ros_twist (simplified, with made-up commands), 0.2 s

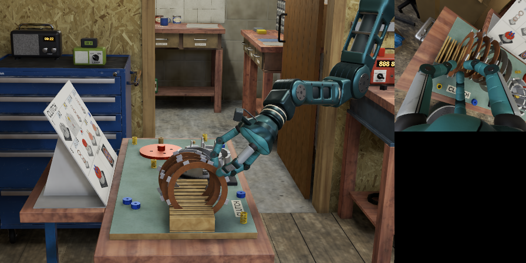R 539 385 148, 70 5 -71, 7 -100 0, 17, tips 0 -17 153, 14 8 152, -15 8 152. Base. Camera 581 1654 597, 1 -96 -27, -100 -2 2

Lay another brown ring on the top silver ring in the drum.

twist: {linear: {x: 0.019, y: 0.003, z: -0.021}, angular: {x: 0.00, y: 0.00, z: 0.00}}
gripper: {position: 0.009}
thumb: {thumb_x: 0.000, thumb_y: 0.018, thumb_z: 0.000}
index: {index_x: -0.015, index_y: -0.009, index_z: 0.000}
middle: {middle_x: 0.017, middle_y: -0.010, middle_z: -0.001}
cmd_vel: {linear: {x: 0.000, y: 0.000}, angular: {z: 0.00}}
